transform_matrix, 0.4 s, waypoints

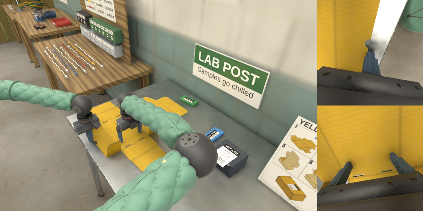R 770 112 15, 0 0 -100, 98 -19 0, 100. L 626 247 15, -1 0 -100, -98 20 1, 0. Base. Camera 244 -524 787, 62 53 -59, 64 -77 -1
right matrix: 0.191 0.982 0.000 0.770 0.982 -0.191 -0.002 0.112 -0.002 0.000 -1.000 0.015; gripper: 0.100
left matrix: -0.197 -0.980 -0.012 0.626 -0.980 0.197 0.003 0.247 0.000 0.013 -1.000 0.015; gripper: 0.000
base: 0.000 0.000 0.000

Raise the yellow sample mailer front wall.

right matrix: 0.189 0.982 -0.005 0.768 0.982 -0.189 -0.001 0.113 -0.001 -0.005 -1.000 0.001
left matrix: -0.198 -0.980 -0.001 0.640 -0.980 0.198 0.000 0.244 0.000 0.001 -1.000 0.050
